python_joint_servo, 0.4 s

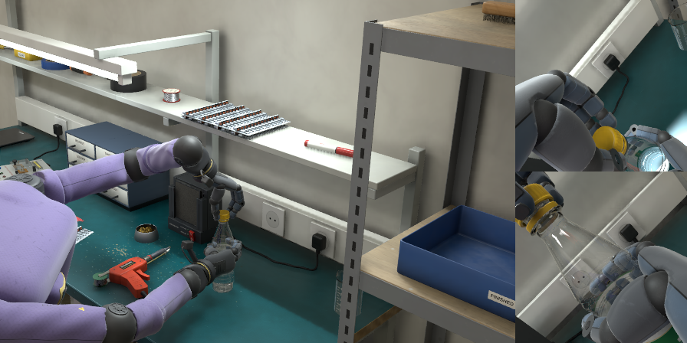R joints 88 -16 -94 52 134 13 30, 607 302 110, -10 99 -6, 99 11 1, 21, tips 17 22 103, 26 59 105, 7 59 105. L joints 108 43 -66 102 56 -111 77, 620 273 215, 0 1 -100, -84 -54 0, 22, tips 17 -13 106, 26 -51 107, 7 -51 107. Torso joints 157. Camera 637 -1267 937, 3 93 -37, 100 -3 3
right.servo_j([1.533, -0.279, -1.638, 0.913, 2.336, 0.229, 0.521])
right.gripper.move(0.021)
right.move_thumb(0.017, 0.022, 0.103)
right.move_index(0.026, 0.059, 0.105)
right.move_middle(0.007, 0.059, 0.105)
left.servo_j([1.879, 0.749, -1.154, 1.783, 0.986, -1.941, 1.348])
left.gripper.move(0.022)
left.move_thumb(0.017, -0.013, 0.106)
left.move_index(0.026, -0.051, 0.107)
left.move_middle(0.007, -0.051, 0.107)
torso.move(0.157)

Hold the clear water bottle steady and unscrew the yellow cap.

right.servo_j([1.512, -0.287, -1.621, 0.891, 2.300, 0.203, 0.528])
right.gripper.move(0.006)
right.move_thumb(0.021, 0.054, 0.090)
right.move_index(0.026, 0.036, 0.095)
right.move_middle(0.007, 0.049, 0.102)
left.servo_j([2.207, 0.603, -1.641, 1.580, 1.277, -2.023, 1.978])
left.gripper.move(0.007)
left.move_thumb(0.019, -0.043, 0.098)
left.move_index(0.026, -0.029, 0.094)
left.move_middle(0.007, -0.037, 0.100)
